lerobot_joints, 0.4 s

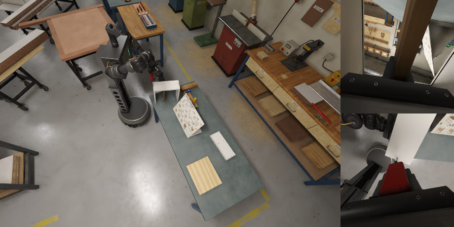R joints 127 18 -111 124 -63 25 -33, 417 -120 427, -1 0 -100, 75 -66 -1, 42. L joints 37 13 -76 63 -4 32 36, 528 -99 137, 23 -97 0, 97 23 0, 16. Torso joints 871. Base. Camera 672 -1170 1575, -2 48 -88, 99 10 4
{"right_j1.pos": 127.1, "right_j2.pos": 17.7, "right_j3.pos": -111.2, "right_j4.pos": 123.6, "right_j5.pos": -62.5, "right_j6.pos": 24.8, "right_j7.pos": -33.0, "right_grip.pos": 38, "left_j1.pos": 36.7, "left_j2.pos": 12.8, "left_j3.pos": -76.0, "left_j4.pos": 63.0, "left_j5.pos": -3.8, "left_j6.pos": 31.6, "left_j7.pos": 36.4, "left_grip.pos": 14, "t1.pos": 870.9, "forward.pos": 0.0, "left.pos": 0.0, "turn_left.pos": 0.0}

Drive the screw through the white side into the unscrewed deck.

{"right_j1.pos": 126.6, "right_j2.pos": 17.3, "right_j3.pos": -111.3, "right_j4.pos": 124.2, "right_j5.pos": -62.5, "right_j6.pos": 23.7, "right_j7.pos": -30.5, "right_grip.pos": 29, "left_j1.pos": 36.2, "left_j2.pos": 13.2, "left_j3.pos": -75.7, "left_j4.pos": 64.1, "left_j5.pos": -3.0, "left_j6.pos": 30.8, "left_j7.pos": 35.9, "left_grip.pos": 0, "t1.pos": 871.0, "forward.pos": 0.0, "left.pos": 0.0, "turn_left.pos": 0.0}
